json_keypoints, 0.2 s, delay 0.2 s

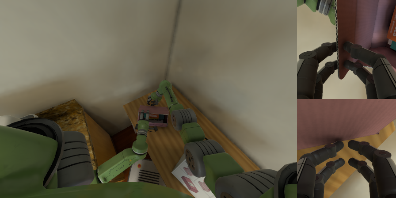R 611 75 103, -2 42 -91, -5 91 42, 6, tips 18 -12 146, 18 10 147, -18 11 147, -18 -11 147. L 437 87 222, 97 6 -22, -22 -1 -97, 0, tips 19 1 145, 18 -13 146, -18 -12 147, -18 2 144. Base. Camera 105 12 852, 59 10 -80, 16 -99 0
{"right": {"points": [612.9, 24.6, 212.4, 611.2, 62.8, 97.9, 609.8, 86.6, 108.9], "thumb": [17.9, -11.8, 146.4], "index": [18.4, 10.5, 147.0], "middle": [-18.4, 10.5, 146.9], "ring": [-18.4, -11.4, 146.8]}, "left": {"points": [320.5, 80.7, 248.6, 435.1, 87.3, 212.2, 439.5, 87.4, 231.7], "thumb": [18.8, 1.2, 144.8], "index": [18.4, -13.0, 146.2], "middle": [-18.4, -12.2, 146.5], "ring": [-18.4, 2.2, 143.9]}, "base": [0.0, 0.0, 0.000]}

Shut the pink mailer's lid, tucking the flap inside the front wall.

{"right": {"points": [610.3, 24.9, 208.8, 608.0, 65.9, 95.6, 607.0, 84.1, 103.9], "thumb": [18.6, -4.7, 146.4], "index": [18.4, 4.5, 147.0], "middle": [-18.4, 4.6, 146.9], "ring": [-18.4, -3.7, 145.9]}, "left": {"points": [314.7, 81.2, 218.1, 434.1, 87.2, 203.5, 434.9, 87.2, 223.5], "thumb": [18.8, -6.9, 140.7], "index": [18.4, 3.0, 138.1], "middle": [-18.4, 6.3, 137.3], "ring": [-18.4, -3.8, 141.9]}, "base": [-0.1, 0.1, 0.000]}
